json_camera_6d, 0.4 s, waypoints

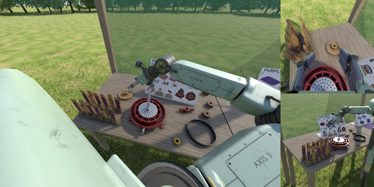R -39 -62 580, -58 23 78, 56 -58 59, 74. Base. Camera 1351, 0 -72 -69
{"arm": {"position": [-0.039, -0.062, 0.580], "rotation": [-0.591, -0.780, -0.206, 0.560, -0.581, 0.590], "gripper": 0.074}, "base": [0.000, 0.000, 0.000]}

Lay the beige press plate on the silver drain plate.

{"arm": {"position": [-0.111, -0.069, 0.711], "rotation": [-0.610, -0.758, -0.233, 0.511, -0.601, 0.615], "gripper": 0.074}, "base": [0.000, 0.000, 0.000]}
